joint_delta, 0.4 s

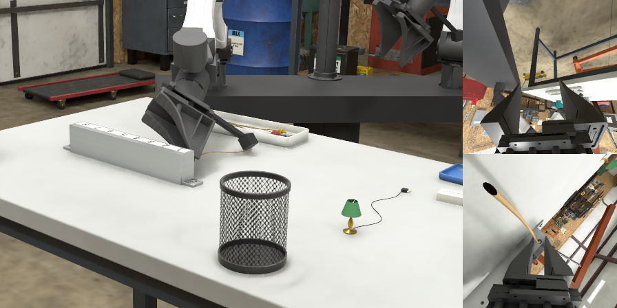R joints -10 51 84 -25 96 59, 717 -399 28, 90 -26 -35, 43 45 78, 20. L joints 37 -8 118 43 61 -31, 269 68 109, 4 -62 -78, 97 21 -13, 75. Camera 1857 -494 389, -95 13 -30, 13 99 3

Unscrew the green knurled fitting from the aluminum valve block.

R538525329761623339483
